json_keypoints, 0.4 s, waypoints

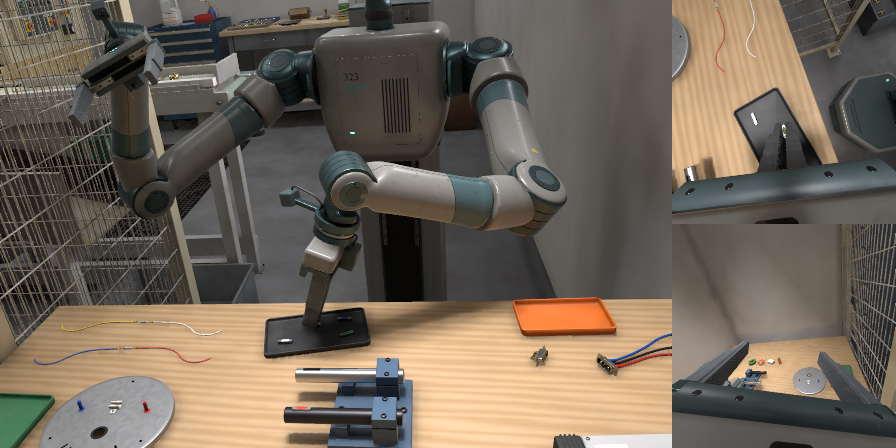R 633 -316 395, 88 42 -21, 32 -87 -37, 128. L 661 -27 22, -1 -33 -95, -100 5 0, 7. Camera 1401 264 561, -86 -27 -43, -25 96 -10
{"right": {"points": [526.7, -366.7, 420.2, 608.8, -252.1, 422.3, 656.5, -380.8, 366.9]}, "left": {"points": [662.5, 12.3, 135.6, 647.3, -26.0, 22.1, 674.4, -27.4, 22.2]}}

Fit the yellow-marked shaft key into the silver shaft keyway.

{"right": {"points": [526.9, -366.7, 420.0, 609.0, -252.1, 422.1, 656.7, -380.8, 366.9]}, "left": {"points": [663.7, 13.3, 146.0, 652.0, -25.3, 32.5, 672.0, -26.3, 32.6]}}
